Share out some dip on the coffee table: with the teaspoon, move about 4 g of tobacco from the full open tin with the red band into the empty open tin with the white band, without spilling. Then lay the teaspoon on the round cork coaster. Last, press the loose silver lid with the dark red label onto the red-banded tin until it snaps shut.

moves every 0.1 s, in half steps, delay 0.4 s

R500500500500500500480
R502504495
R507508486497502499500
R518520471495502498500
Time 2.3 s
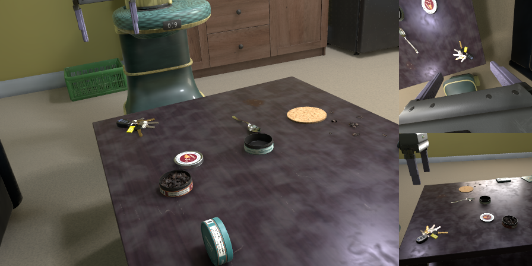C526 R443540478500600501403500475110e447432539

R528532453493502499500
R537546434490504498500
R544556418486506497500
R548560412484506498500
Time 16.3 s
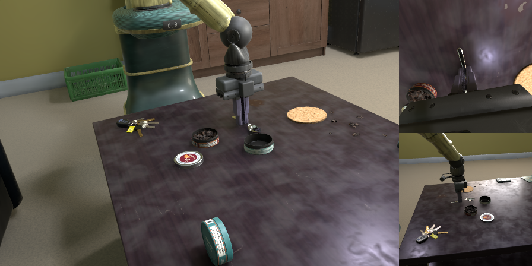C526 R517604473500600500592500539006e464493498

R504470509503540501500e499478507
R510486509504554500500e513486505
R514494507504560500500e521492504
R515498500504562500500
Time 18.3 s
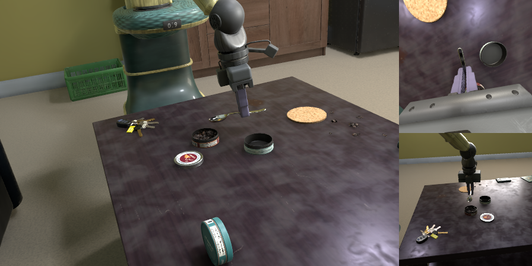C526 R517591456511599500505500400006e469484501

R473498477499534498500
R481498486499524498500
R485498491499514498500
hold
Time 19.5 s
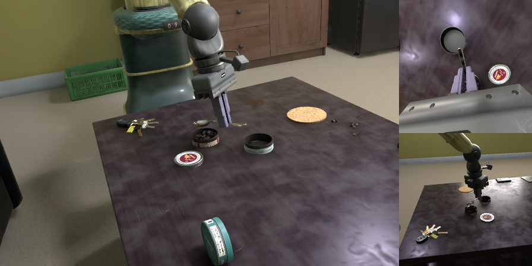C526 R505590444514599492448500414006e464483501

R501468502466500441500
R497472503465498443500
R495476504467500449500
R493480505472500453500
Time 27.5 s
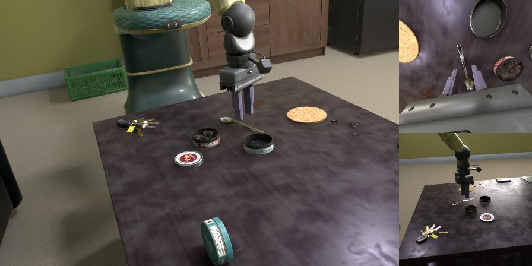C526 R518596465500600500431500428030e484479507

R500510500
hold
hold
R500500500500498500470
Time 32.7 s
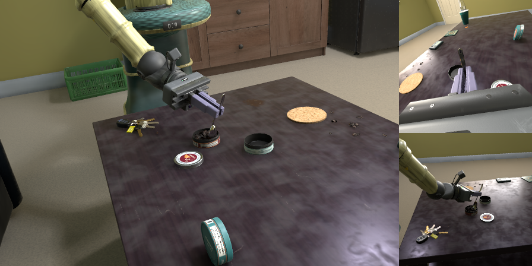C526 R503583441567537435430500428006e420499503

R508524492531500532500
R506524493532500534500
R506524493532500534500
R505524496531502532500
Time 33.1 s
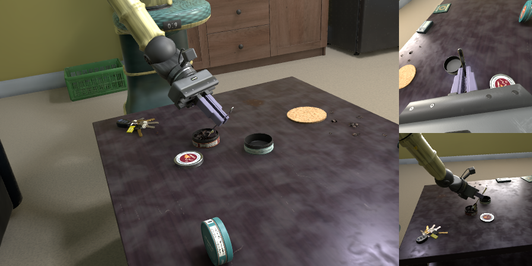C526 R505587439555564446430500428006e434488502

R501526497531500532500
R502524499529500533500
R500522500529500531500
R500512500528500529500
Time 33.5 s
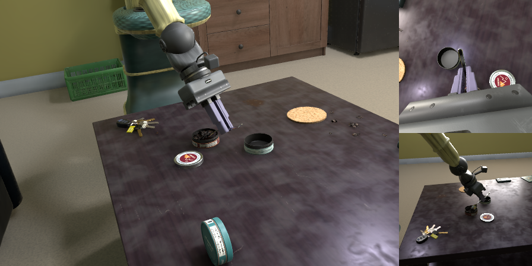C526 R506592438537586465431500428006e452483501

R498502501524502525500
R504482498513504514500
R512468493504506505500
R532468478497516499500
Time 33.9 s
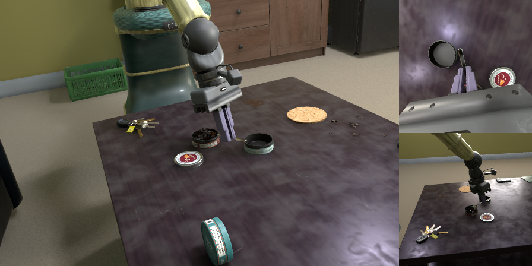C526 R506597438514598486431500428006e467488500

R555478466493528494500
R565486459490536491500
R567488458488536492500
R559492464491532493500
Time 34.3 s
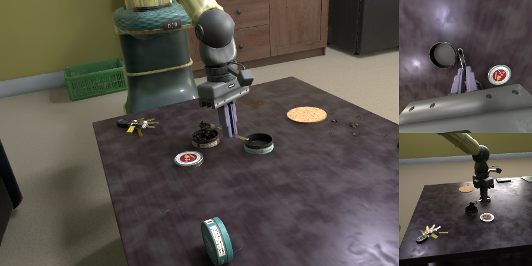C526 R508593436505600494427500431006e474493500

R545492472491526495500
R531494480495518498500
R519496490496510500500
R507500495497504499500
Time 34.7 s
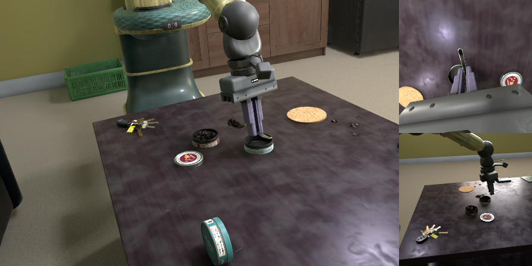C526 R522590428508599485412500452006e484500501

hold
R500498500
hold
hold
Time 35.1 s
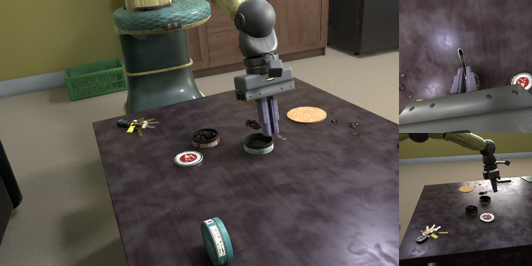C526 R528589425507598481407499463006e490507503

R500500500
R500498496492500497500
R502492490482500493500
R502486488474500489500
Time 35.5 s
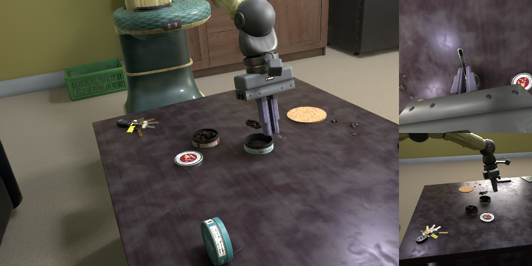C526 R528589424508598481407500463006e490507503

R501484491466500486500
R498480496461500484500
R498478501458500483500
R499478503458500483500
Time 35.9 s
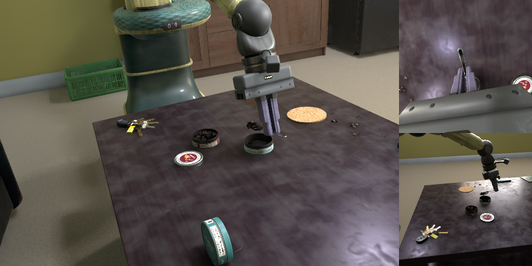C526 R528588423511595472407500463006e489501503

R499480507457498481500
R497480512455498482500
R494478516454500483500
R494480518451502482500
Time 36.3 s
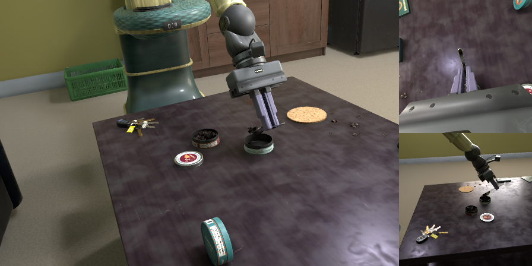C526 R528584422521581445407500463006e490486507

R492486521448500479500
R489490524446500480500
R489492526448500481500
R493498525455500482500
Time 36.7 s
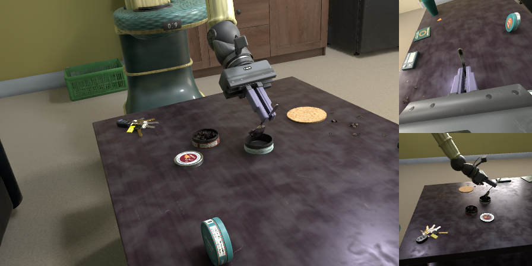C526 R527580425531555423407500463006e503482514

R495502519468500485500
R498502510
hold
hold
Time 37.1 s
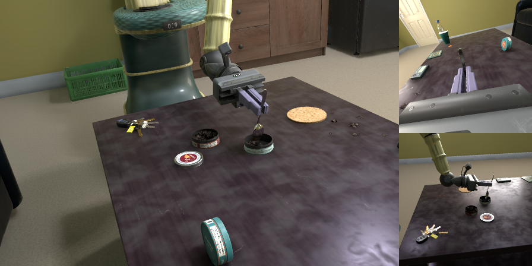C526 R525578430537518409407499463006e510494516

hold
R504498490510500504500
R507496482526500511500
R511494474539500516500
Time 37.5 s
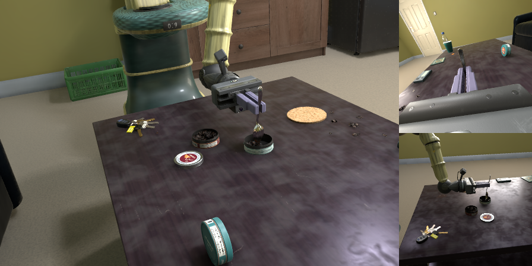C526 R524578432537507407407500463006e511501515

R512498471550500520500
R512498471554500520500
R509502475552500519500
R506506478548502521500
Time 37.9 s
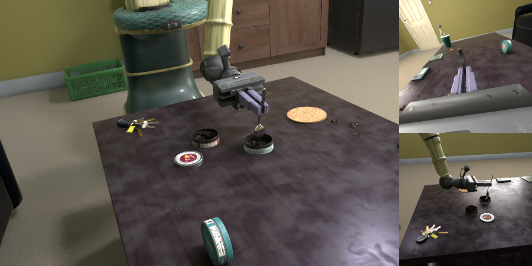C526 R525578429537521409407500463006e511496515

R501508482547504519500
R484512487548514516500
R461514495546526515500
R441518510539540510500
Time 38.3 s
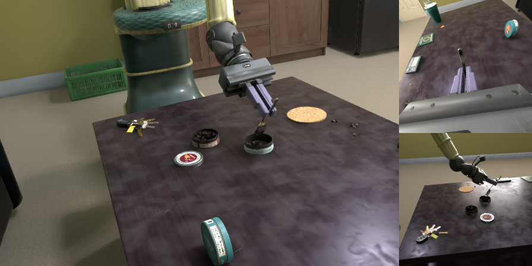C526 R528578423531558424407500463006e504482515

R426520521532550504500
R418520526527554502500
R416520532526554500500
R415520536527554497500
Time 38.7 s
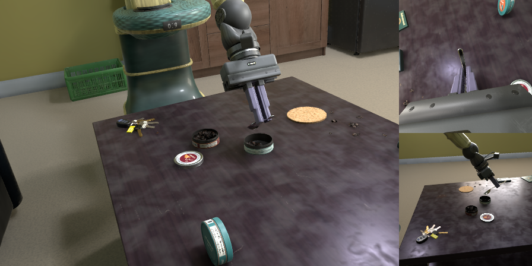C526 R523581421513583445403500477006e494481510

R419520539526552495500
R426518540523546492500
R436514538518540492500
R447512533515534494500
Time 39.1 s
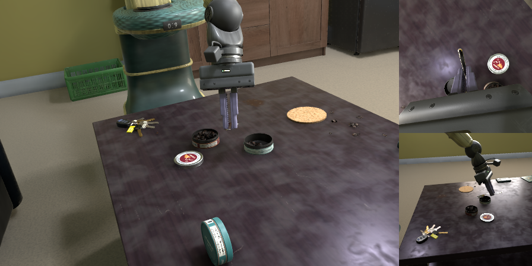C526 R507584426496592460401501512006e493482509

R459510526511526495500
R475506517507516495500
R487502510505510496500
R493500505
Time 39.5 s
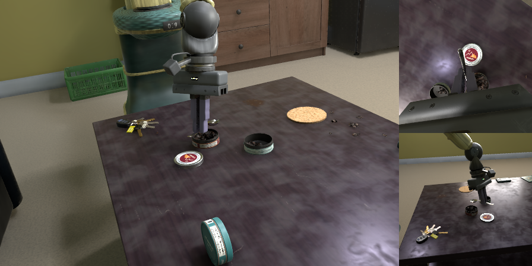C526 R491588435490597479411501546006e487481507

hold
hold
R500498500498500501500
R499496498495500504500
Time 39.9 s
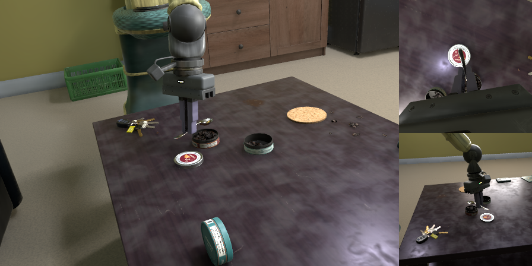C526 R485590439491599487419500559006e483481506

R498490496489500509500
R495482493477500518500
R492476492465500526500
R496474495457500531500e616500557
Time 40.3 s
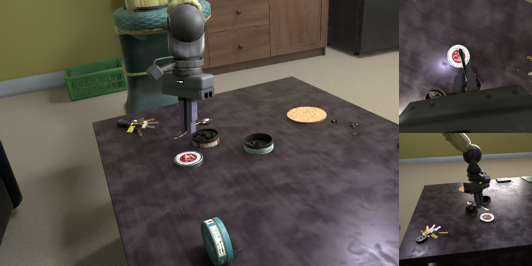C526 R484590439490599486419500559006e483480506

R497470497452500536500e643528576
R499470498452500536500e660572591
R503472501452500536500e657610603
R503474503452500536500
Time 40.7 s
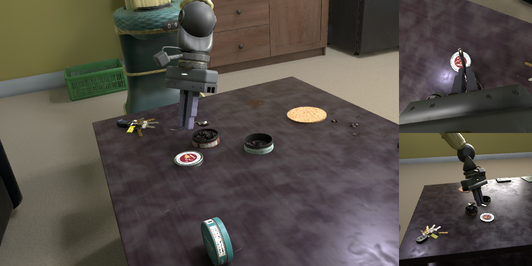C526 R483586438476591467419500559006e494478511

R507478506453500533500
R508482508457500531500
R508492509462500529500
R510504509468500522500
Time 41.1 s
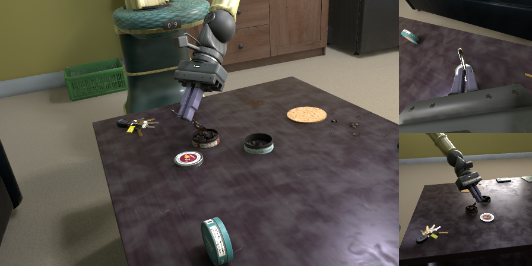C526 R483581438455566440419500559006e525490529

R508514508
R504522505498500501500
R498522501512500493500
R494524496521500487500
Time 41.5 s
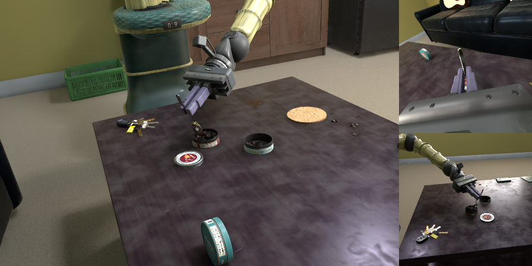C526 R484578439444535425419500559006e541524550

R492522491528500479500
R491522489535500474500
R491522489537500474500
R493522490536500472500
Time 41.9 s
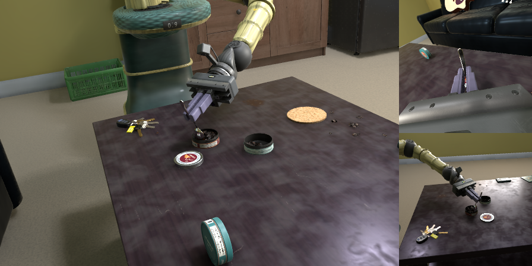C526 R485583440445536425419500559006e541533553

R494524492536500472500
R495524493537500474500
R496524495537500474500
R496524495536500472500
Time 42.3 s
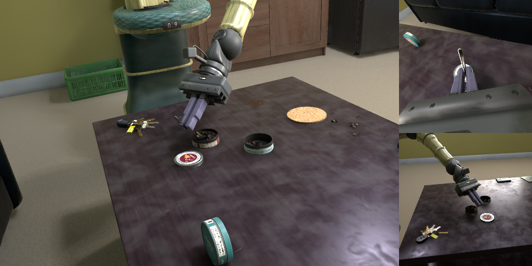C526 R483588438453563437420499559006e534508536

R497524497536500472500
R497524499537500474500
R498522501537500474500
R498518501535500474500
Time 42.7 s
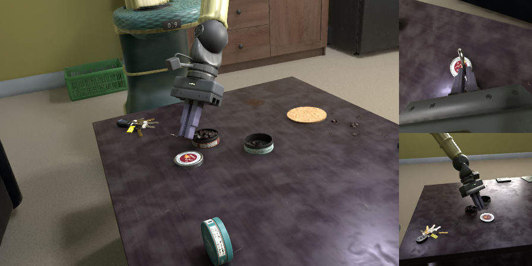C526 R482593436468585458419500559006e511488518

R498500501526500480500
R501482502515498489500
R516472496505492496500
R531474487500482500500
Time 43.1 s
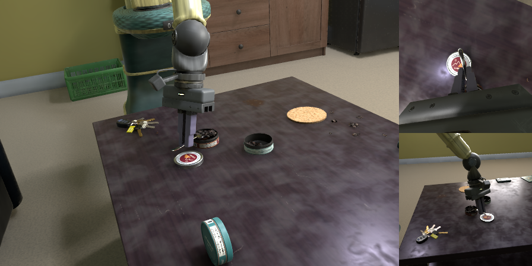C526 R482597436486597482419500559006e485486505

R551482476497472503500
R565490470495462504500
R571494468493458503500
R569492468492460501500
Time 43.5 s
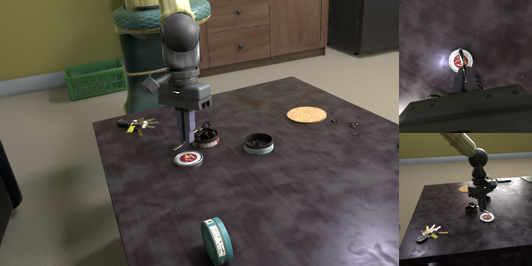C526 R483594435494599491418500557006e476487502

R563494475494464501500
R557496480494468502500
R546496485496474502500
R535496490497480499500
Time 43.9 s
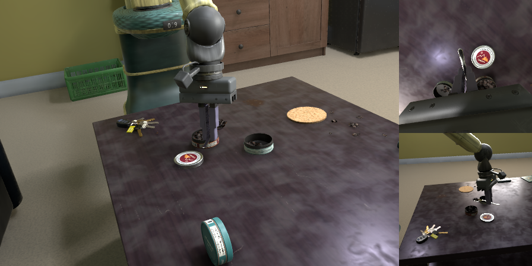C526 R496591429495599486406500533006e481491502

R522496491497486499500
R516498496497492499500
R508500499
hold
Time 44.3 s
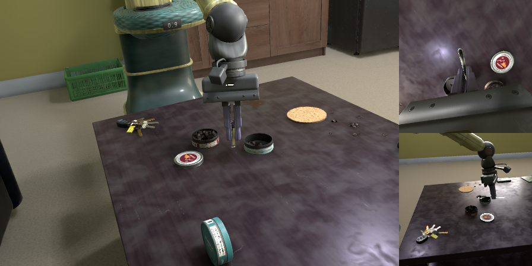C526 R509590424498598481400500508006e486498502

hold
hold
hold
hold
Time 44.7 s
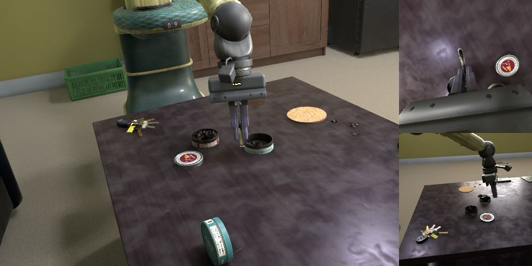C526 R512589423500598480400500502006e486499502

hold
Re514502503
hold
Re523502508
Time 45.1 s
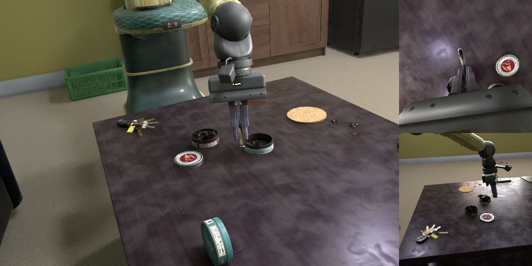C526 R512589423500598480400500502006e486500502

hold
Re523504508
Re527504512
R502498499498500501500
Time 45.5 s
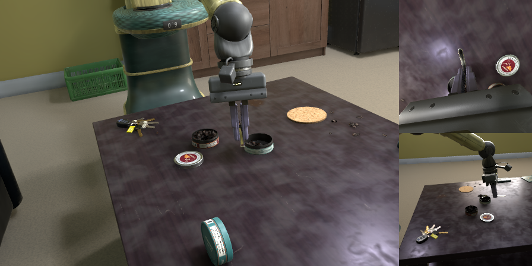C526 R512589423500598480400500502006e488500503

R507494497492500501500e524492510
R521490493483500501500
R541484489466500501500
R551478487451500503500
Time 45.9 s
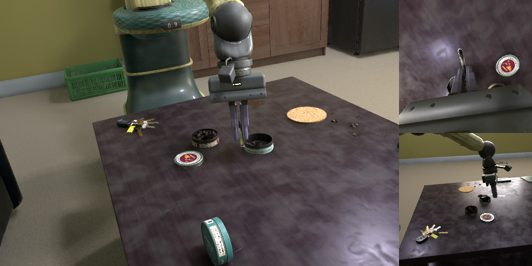C526 R512589423500598480400500502006e493500505

R545472494444500502500
R529472503442498501500
R515472511438498502500
R508472518434500502500
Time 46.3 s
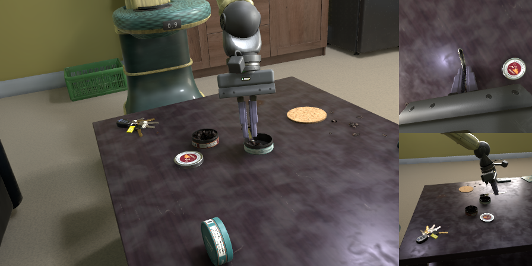C526 R518587421499593462400500502006e501496509

R502476525431502501500
R501480532426500501500
R504484540423500502500
R502488536436500503500e548632573
